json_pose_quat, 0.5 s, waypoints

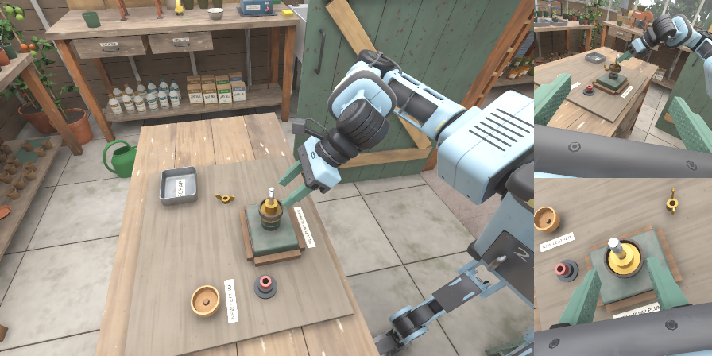R 463 -405 168, 58 -21 -79, -36 -93 -2, 53. L 413 92 293, 15 -99 -7, -99 -15 0, 110. Base. Camera 677 -74 604, -31 -63 -71, -90 44 1
{"right": {"position": [0.463, -0.405, 0.168], "rotation": [0.051, 0.929, -0.176, 0.321], "gripper": 0.053}, "left": {"position": [0.413, 0.092, 0.293], "rotation": [0.443, 0.555, -0.476, 0.518], "gripper": 0.110}, "base": [0.000, 0.000, 0.000]}

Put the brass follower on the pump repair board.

{"right": {"position": [0.480, -0.410, 0.152], "rotation": [0.052, 0.929, -0.177, 0.321]}}
